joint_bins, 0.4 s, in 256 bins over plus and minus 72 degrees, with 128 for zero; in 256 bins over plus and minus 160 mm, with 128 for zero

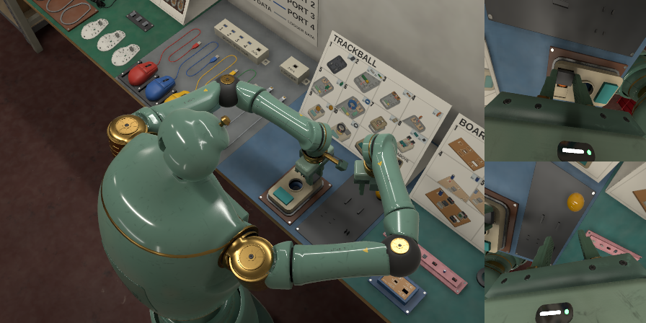R joints 109 48 -99 102 -119 102 -19, 518 -240 117, 1 -1 -100, 66 -75 1, 48. L joints 92 -1 -88 84 116 -111 31, 460 -74 64, 0 0 -100, -100 -2 0, 31. Torso joints 246. Base. Camera -178 -669 1551, 30 45 -84, 74 -67 -9

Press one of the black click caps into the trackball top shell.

128 128 128 128 128 128 128 111 126 128 127 127 126 129 127 0 128 128 128 128
